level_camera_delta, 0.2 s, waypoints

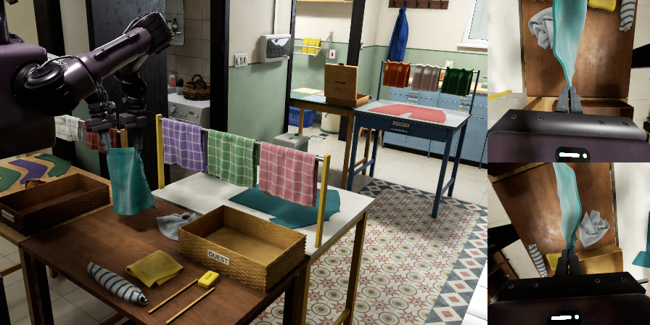R -355 481 1454, 0 100 0, 74 0 68, 2. L -508 537 1595, 21 97 -15, -65 3 -76, 2. Base. Camera 839, 1 34 94, 100 -3 0

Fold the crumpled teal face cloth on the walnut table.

R499515511501491500498 L488491510507497511498 B500500500
